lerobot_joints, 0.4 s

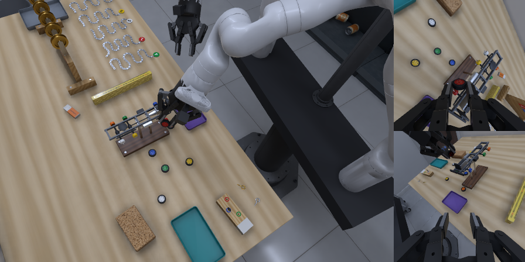R joints -74 46 -78 125 -9 21 59, 468 -245 170, 38 69 -62, 72 -64 -27, 40. L joints 65 40 47 82 -22 43 -76, 614 -13 171, 48 -4 -87, 72 -54 43, 25. Camera 744 364 828, -25 -41 -88, -91 40 7
{"right_j1.pos": -73.7, "right_j2.pos": 46.2, "right_j3.pos": -77.7, "right_j4.pos": 124.9, "right_j5.pos": -8.8, "right_j6.pos": 21.2, "right_j7.pos": 58.6, "right_grip.pos": 47, "left_j1.pos": 65.4, "left_j2.pos": 39.8, "left_j3.pos": 47.0, "left_j4.pos": 81.8, "left_j5.pos": -22.3, "left_j6.pos": 42.8, "left_j7.pos": -76.2, "left_grip.pos": 29}

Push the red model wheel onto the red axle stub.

{"right_j1.pos": -73.7, "right_j2.pos": 46.2, "right_j3.pos": -77.7, "right_j4.pos": 124.9, "right_j5.pos": -8.8, "right_j6.pos": 21.2, "right_j7.pos": 58.6, "right_grip.pos": 47, "left_j1.pos": 63.9, "left_j2.pos": 45.0, "left_j3.pos": 49.8, "left_j4.pos": 73.9, "left_j5.pos": -26.1, "left_j6.pos": 54.7, "left_j7.pos": -91.3, "left_grip.pos": 0}
